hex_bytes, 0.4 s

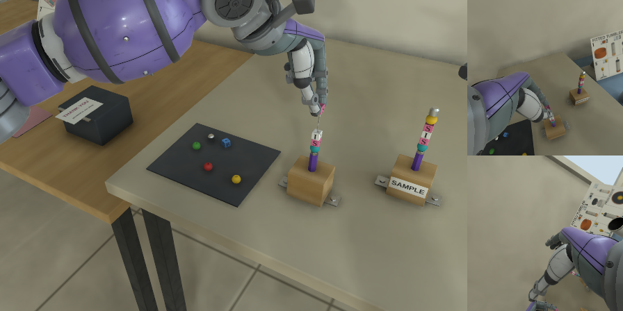R 232 166 299, -33 -12 94, 93 10 34, 96, tips 15 -12 123, 21 106 124, 4 106 125, -13 107 122. L 109 326 500, 30 93 -20, -48 -3 -87, 1, tips 15 -35 125, 16 -58 126, 7 -44 68, -10 -41 60. Camera 500, -2 64 76, 100 3 0

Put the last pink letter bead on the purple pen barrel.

8008008008008008000008008008008008008008008008008008008007F6801846800800800FF5800800800800800800800800800800800800
